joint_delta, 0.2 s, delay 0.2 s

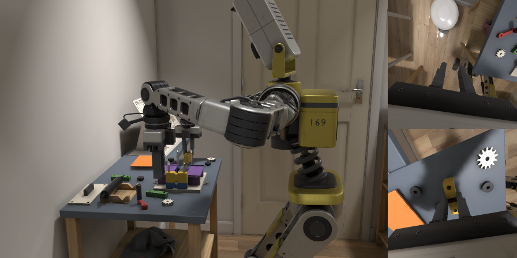R joints 58 52 -60 99 -108 97 131, 451 -274 50, 0 0 -100, -100 0 0, 20. L joints 132 85 -120 118 -81 99 39, 340 380 187, 0 0 -100, 12 -99 0, 28. Torso joints 373. Base. Camera -12 1292 511, 26 -94 -21, -96 -26 -2

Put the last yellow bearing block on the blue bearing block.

R632476462542589573374480 L500501500500500500500500 B500500500
